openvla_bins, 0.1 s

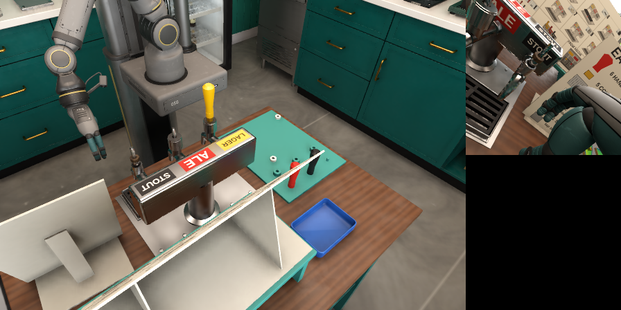R -338 -17 800, -2 71 70, 45 63 -63, 47, tips 13 9 104, 20 68 105, 5 69 105. Base. Camera 747, 2 -71 -71

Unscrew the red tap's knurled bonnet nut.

145 119 123 128 128 128 148 128 128 128 128 128 128 128 128 128 128 128 128
